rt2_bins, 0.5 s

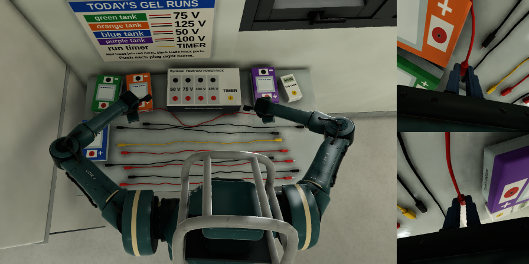R 508 -305 51, 20 -42 -88, 98 7 19, 12. L 508 346 79, 10 19 -98, -95 -26 -15, 12. Base. Camera 60 59 1193, 30 -1 -95, -3 -100 0

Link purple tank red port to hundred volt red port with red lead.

0 129 129 147 186 113 88 254 128 82 147 77 101 158 255 128 128 128
